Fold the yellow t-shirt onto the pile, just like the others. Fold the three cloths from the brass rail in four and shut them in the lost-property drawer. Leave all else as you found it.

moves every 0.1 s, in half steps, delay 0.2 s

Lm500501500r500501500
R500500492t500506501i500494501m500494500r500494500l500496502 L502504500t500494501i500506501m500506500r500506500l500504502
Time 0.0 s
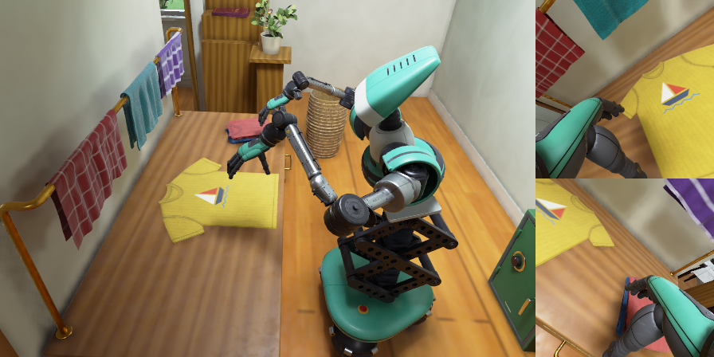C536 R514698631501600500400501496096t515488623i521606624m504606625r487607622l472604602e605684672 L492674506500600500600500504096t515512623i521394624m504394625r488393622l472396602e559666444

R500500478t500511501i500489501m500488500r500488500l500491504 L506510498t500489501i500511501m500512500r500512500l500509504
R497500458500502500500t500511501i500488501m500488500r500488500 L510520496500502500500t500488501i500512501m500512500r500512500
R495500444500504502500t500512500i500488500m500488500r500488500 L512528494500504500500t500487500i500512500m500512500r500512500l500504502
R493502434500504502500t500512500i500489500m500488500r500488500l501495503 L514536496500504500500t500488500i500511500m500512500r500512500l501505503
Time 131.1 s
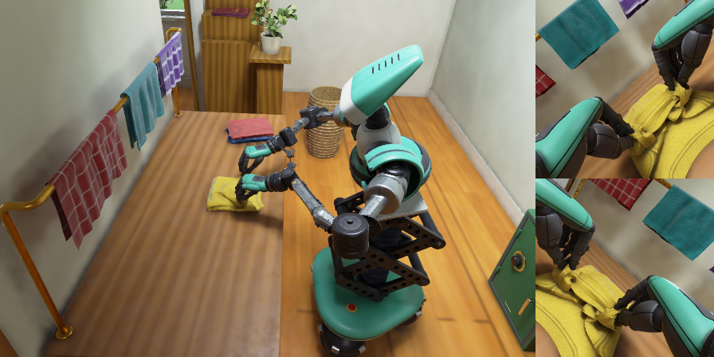C536 R486715559458590484414456473000t516544625i526555627m502549626r487547622l472549609e557700652 L485714523457590513585544472000t515462625i522449626m506450626r488453622l472451609e561673432

hold
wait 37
R500500500500500502500
R502500500500500506500 L502500500500500504500
R502502500500502508500 L502502500500498508500
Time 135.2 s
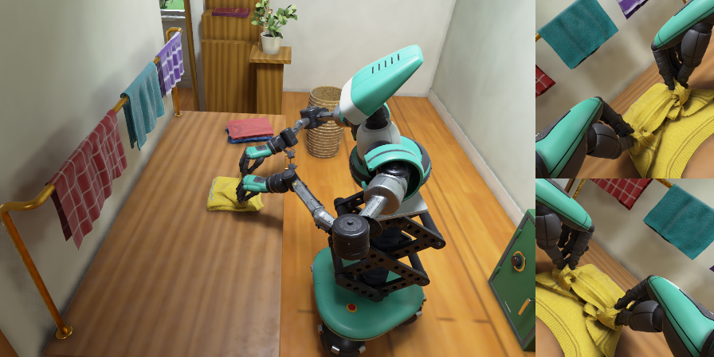C536 R486716559458590485414456473000t516544625i526555627m502549626r487547622l472549609e557699652 L485714523457590513585545472000t515462625i522449626m506450626r488453622l472451609e561673432

R502504500500502514500e506504504 L502504500498498514500
R502504500498502518500 L502504502498496518500
R502504500498502520500 L502506502498496520500
R504506498498504522500 L502504502500496522500
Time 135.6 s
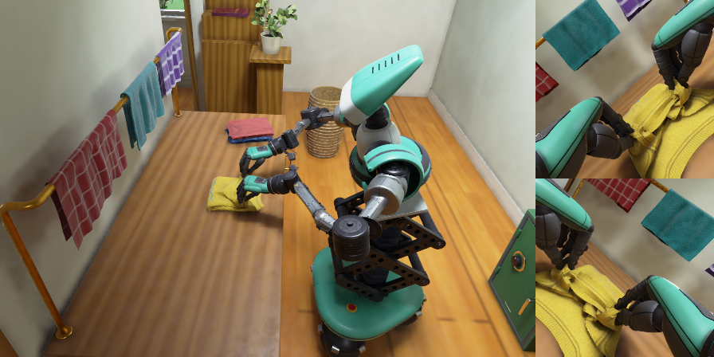C536 R486716559452586485418449474000t516544625i526555627m502549626r487547622l472549609e559701653 L485715523451586512582550472000t515462625i522449626m506450626r488453622l472451609e562676432

R502506500500504522500 L502506500500498522500
R502506500500504520500 L502506500498498520500
R502504500500502516500 L502504500498498516500
R502504498498502512500 L502502500500498512500
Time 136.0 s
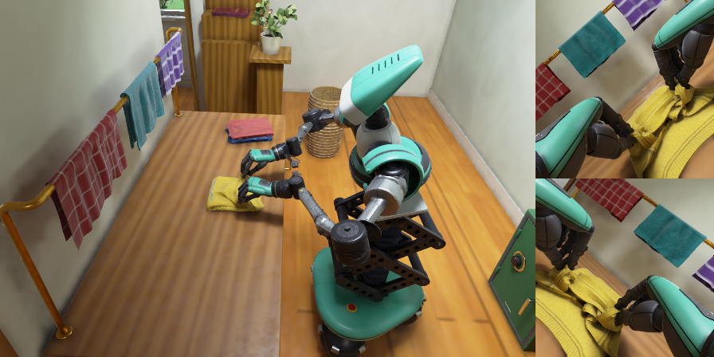C536 R486717559439578486426438476000t516544625i526555627m502549626r487547622l472549609e562705652 L485716523439578511574562474000t515462625i522449626m506450626r488453622l472451609e562680432

hold
R500500500500500502500
L500500500500500502500
hold
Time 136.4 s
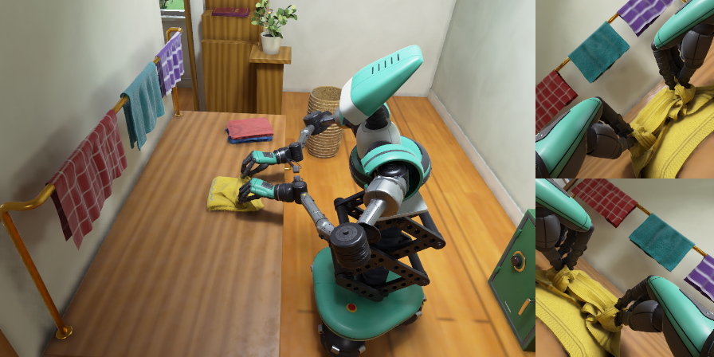C536 R486717559434573486430432478000t516544625i526555627m502549626r487547622l472549609e563706652 L485716523433574510570567475000t515462625i522449626m506450626r488453622l472451609e562682432

hold
Rt503531485m503491495r500501500 Lt504468485
R502500500t501519492i494487495m502498497r500507501l498506501 L502500500500500498500t503479491i498508497m498503497r499494501l499494501
R502500500500500498500t499495499i495504499m501512500r498520502l498514501 Lt501501498i499492500m498488499r499482501l498487501
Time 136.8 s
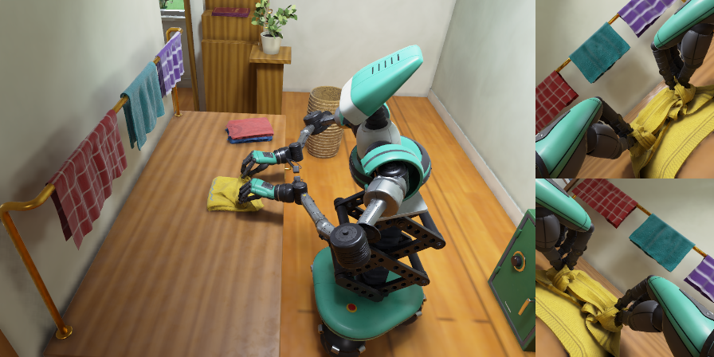C536 R486717559434574486430432477000t516544625i526555627m502549626r487547622l472549609e563706652 L485716523433573510569567475000t515462625i522449626m506450626r488453622l472451609e562682432

R504500500t500483500i496515499m501518500r499520500l499523501 L504500500500500498500t501516500i499481500m499483500r499478501l500475500
R504500500500500498500t500477499i498512498m501516499r500518499l501517500 L504500500500500498500t501521500i499481499m500479500r500480500l501481499
R506500500500500498500t500479500i498515499m501512499r502510499 L504500500500500496500i499485499m500487500r501490499
R504500500500500498500t499490500i499507500m501507500l502505499 L504500500t500507500r501496499l501496499
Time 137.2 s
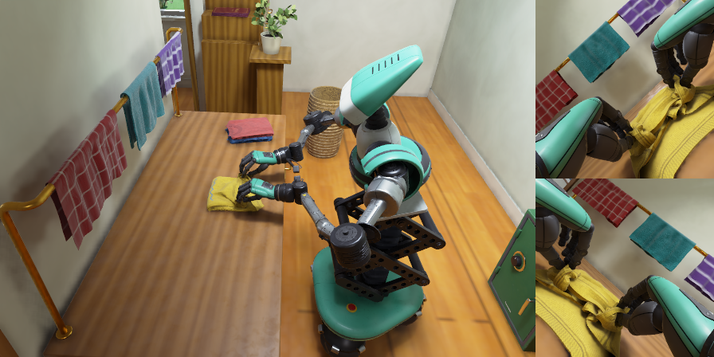C536 R486717559434574486429433477014t516535625i522564626m503564626r486566623l470568611e563706652 L485716523434574510570567475017t515469624i521437626m504437626r487434623l471432610e562682432

R504500500500500498500t500497500m500504500 L506500500500500498500t500501500i500498500
R504500500500500496500 L506500500500500498500
R506500500 L504500500500500498500
R504500500500498498500 L504500500500500498500e498490498
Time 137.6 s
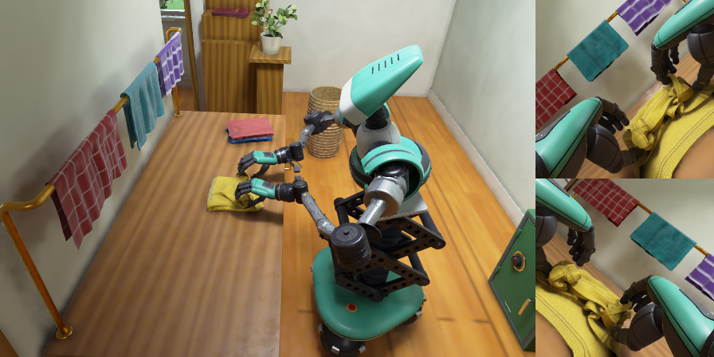C536 R487718559435575486428434477038t515520624i521574626m504573625r488573622l473575610e563706652 L486716523435575510571565474038t515480624i521427625m504427625r488427622l472425609e563682432

R504502500500498498500 L504500500500500498500
R502500500500500498500 L502500500500500498500
L502500500
R502498500
